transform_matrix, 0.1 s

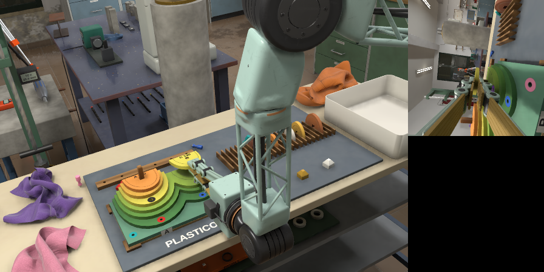R 768 393 100, 92 -38 -8, -7 3 -100, 9. Camera 116 1029 751, 59 -62 -52, -75 -65 -9
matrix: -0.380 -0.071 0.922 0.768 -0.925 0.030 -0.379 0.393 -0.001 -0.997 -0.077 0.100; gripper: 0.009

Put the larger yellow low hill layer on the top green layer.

matrix: -0.378 -0.072 0.923 0.768 -0.926 0.031 -0.377 0.393 -0.001 -0.997 -0.078 0.091; gripper: 0.000
